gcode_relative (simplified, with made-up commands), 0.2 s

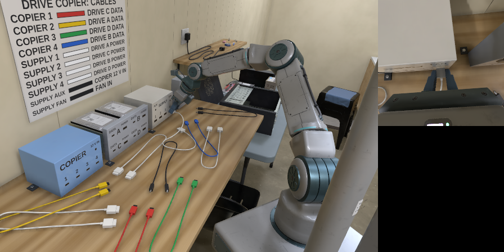R 746 65 40, 40 28 -87, 58 -81 0, 22. Base. Camera -248 565 548, 76 -45 -47, -48 -87 6

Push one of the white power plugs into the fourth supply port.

G91 G1 X-0.1 Y-0.5 Z-0.1 A-0.1 B0.1 C0.0 S0.3
